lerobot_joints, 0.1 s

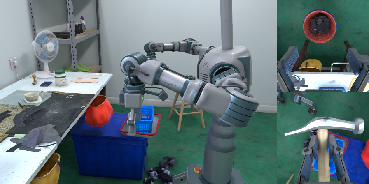R joints 103 76 -91 112 -69 87 -75, 417 -323 878, -12 32 -94, 94 35 0, 20. L joints 158 84 -131 103 99 -107 18, 399 513 974, 0 0 -100, 0 100 0, 96. Torso joints 235. Base. Camera 280 1238 1374, 14 -93 -35, -99 -15 0
{"right_j1.pos": 103.2, "right_j2.pos": 76.0, "right_j3.pos": -91.2, "right_j4.pos": 111.7, "right_j5.pos": -68.7, "right_j6.pos": 87.0, "right_j7.pos": -75.0, "right_grip.pos": 21, "left_j1.pos": 158.4, "left_j2.pos": 84.0, "left_j3.pos": -131.2, "left_j4.pos": 102.5, "left_j5.pos": 99.3, "left_j6.pos": -106.7, "left_j7.pos": 17.8, "left_grip.pos": 100, "t1.pos": 235.0, "forward.pos": 0.0, "left.pos": 0.0, "turn_left.pos": 0.0}

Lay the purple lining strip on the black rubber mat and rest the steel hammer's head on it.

{"right_j1.pos": 103.1, "right_j2.pos": 76.6, "right_j3.pos": -91.2, "right_j4.pos": 111.6, "right_j5.pos": -68.4, "right_j6.pos": 86.9, "right_j7.pos": -75.8, "right_grip.pos": 0, "left_j1.pos": 158.6, "left_j2.pos": 83.9, "left_j3.pos": -131.1, "left_j4.pos": 103.1, "left_j5.pos": 99.4, "left_j6.pos": -106.9, "left_j7.pos": 18.5, "left_grip.pos": 100, "t1.pos": 235.2, "forward.pos": 7.7, "left.pos": 17.9, "turn_left.pos": 0.8}
